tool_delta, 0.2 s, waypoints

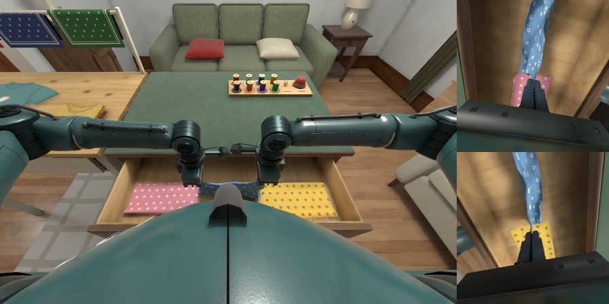R 102 461 246, 0 100 -1, 0 1 100, 2. L -95 477 249, -1 100 -1, -1 -1 -100, 2. Base. Head 0 52. Camera 1240, 0 79 62, 100 0 0

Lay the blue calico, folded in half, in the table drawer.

R500487511501500500499 L500512510500500500498 B500500500
